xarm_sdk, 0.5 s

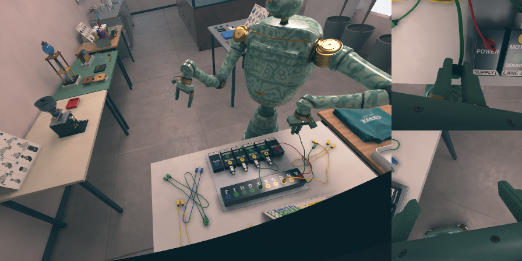R 541 -309 309, 42 0 -91, 0 -100 0, 110. L 233 288 178, 0 1 -100, 72 -69 -1, 14. Base. Camera 1033 443 985, -40 -55 -73, -71 69 -13
right.set_servo_cartesian([541.1, -308.9, 308.7, 179.8, -24.9, 0.3])
right.set_gripper_position(850)
left.set_servo_cartesian([233.0, 288.1, 178.3, -179.7, -0.7, 46.3])
left.set_gripper_position(107)
base.move(0.0, 0.0, 0.0)

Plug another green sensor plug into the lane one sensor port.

right.set_servo_cartesian([541.5, -309.3, 308.5, 179.8, -24.9, 0.2])
left.set_servo_cartesian([281.2, 201.2, 177.2, -179.9, -23.9, 65.7])
left.set_gripper_position(0)
base.move(0.0, 0.1, 0.0)
